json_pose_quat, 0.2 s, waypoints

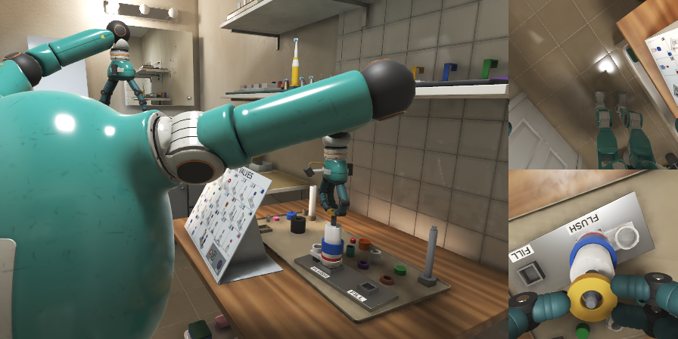R 337 -502 176, -1 -3 -100, 93 36 -2, 28, tips 0 -25 130, 12 20 131, -12 20 131. L 492 193 442, 0 0 -100, 0 -100 0, 126, tips 0 75 145, 12 -74 147, -12 -74 147. Base. Camera -503 -444 463, 96 18 -21, 19 -98 1
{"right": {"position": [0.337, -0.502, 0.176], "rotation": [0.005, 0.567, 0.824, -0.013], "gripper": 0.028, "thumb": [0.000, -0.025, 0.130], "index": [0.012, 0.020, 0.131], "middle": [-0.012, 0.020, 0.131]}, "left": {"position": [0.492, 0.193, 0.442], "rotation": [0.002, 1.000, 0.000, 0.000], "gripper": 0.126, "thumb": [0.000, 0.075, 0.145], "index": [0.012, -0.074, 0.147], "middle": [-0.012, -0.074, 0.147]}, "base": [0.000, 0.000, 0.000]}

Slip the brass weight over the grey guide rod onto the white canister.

{"right": {"position": [0.337, -0.502, 0.156], "rotation": [0.002, 0.571, 0.821, -0.008], "gripper": 0.013, "thumb": [0.000, -0.020, 0.128], "index": [0.012, 0.016, 0.129], "middle": [-0.012, 0.017, 0.130]}, "left": {"position": [0.493, 0.193, 0.442], "rotation": [0.000, 1.000, 0.001, 0.000]}}
